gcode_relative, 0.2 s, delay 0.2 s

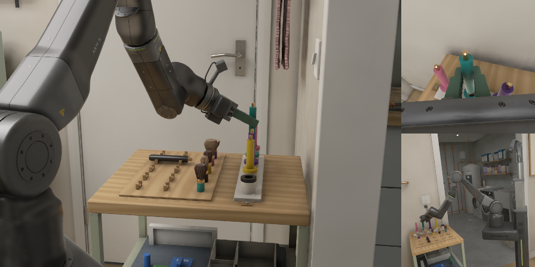R 726 162 131, 78 -39 -49, -45 -89 0, 16. Base. Camera -149 -686 416, 62 74 -25, 77 -64 0

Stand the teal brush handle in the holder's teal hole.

G91 G1 X0.9 Y0.3 Z-11.7 A0.0 B0.0 C0.0 S0.4
